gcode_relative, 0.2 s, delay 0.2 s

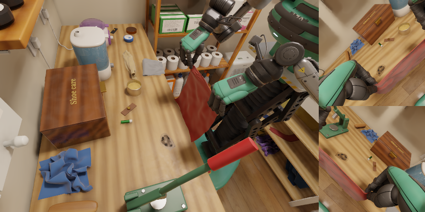R 344 -105 230, -14 1 -99, 97 20 -13, 0, tips 13 42 124, 22 49 125, 2 48 126, -13 47 122, -28 48 110. L 339 110 231, -14 0 -99, -97 19 13, 0, tips 15 -43 124, 21 -51 126, 4 -51 126, -12 -47 122, -28 -48 110. Base. Camera 647 362 614, -24 -58 -78, -96 27 10

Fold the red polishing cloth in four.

T1 G91 G1 X-1.5 Y0.5 Z-1.1
T2 G91 G1 X-0.9 Y0.1 Z-1.5
